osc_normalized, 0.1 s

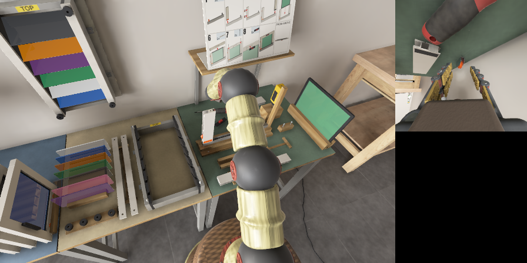R 864 -315 57, 49 -59 -64, 77 63 0, 50. Base. Head -19 52. Camera 52 165 867, 58 -20 -79, -32 -95 0

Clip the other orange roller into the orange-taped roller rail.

[0.012, -0.029, -0.016, 0.000, 0.000, 0.000, 0.25, 0.000, 0.000, 0.000, 0.000, 0.000]
